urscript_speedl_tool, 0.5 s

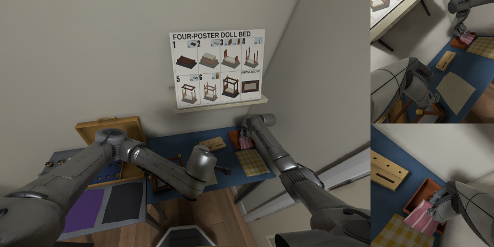R 423 711 548, 5 96 -27, -18 28 94, 0, tips 19 49 132, 26 63 135, 6 60 134, -11 47 61. L 78 551 283, 0 100 0, -13 -1 -99, 32, tips 15 -26 134, 26 -75 135, 6 -75 135, -11 -43 72. Base. Head -4 45. Camera 784, 0 71 70, 100 0 0

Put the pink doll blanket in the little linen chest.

speedl(in_tool([-0.001, 0.048, 0.027, -0.03, 0.00, 0.00]), a=5) # right
rq_move(255) # right
set_thumb([0.000, 0.000, 0.000]) # right
set_index([0.000, 0.000, 0.000]) # right
set_middle([0.000, 0.000, 0.000]) # right
set_ring([0.000, 0.000, 0.000]) # right
speedl(in_tool([0.000, 0.000, 0.000, 0.00, 0.00, 0.00]), a=5) # left
rq_move(175) # left
set_thumb([0.000, 0.000, 0.000]) # left
set_index([0.000, 0.000, 0.000]) # left
set_middle([0.000, 0.000, 0.000]) # left
set_ring([0.000, 0.000, 0.000]) # left
set_base([0.000, 0.000, 0.000])
set_head([0.00, 0.00])
